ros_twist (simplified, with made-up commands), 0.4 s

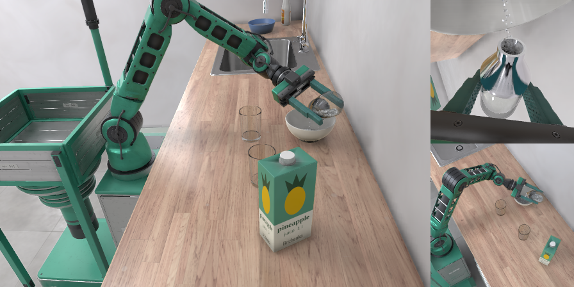R 934 -202 144, 61 -76 -23, 77 50 40, 66. Camera 749 -1048 601, -14 83 -54, 99 11 -9

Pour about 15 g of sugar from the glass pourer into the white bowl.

twist: {linear: {x: 0.005, y: -0.021, z: -0.043}, angular: {x: 0.69, y: 0.16, z: -0.01}}
gripper: {position: 0.056}
